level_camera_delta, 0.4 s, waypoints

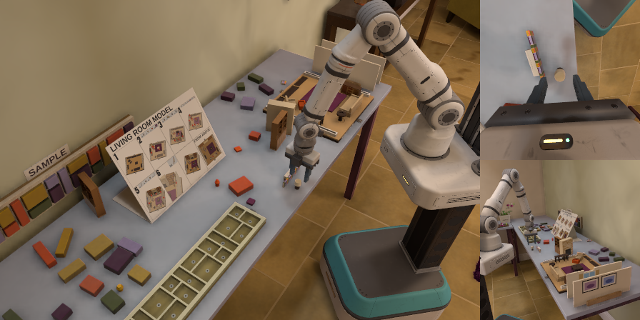R 227 1051 1065, 1 100 1, 78 0 -62, 49. Base. Camera 1102, 1 68 73, 100 -1 0

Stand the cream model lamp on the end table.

R498542499499500500500
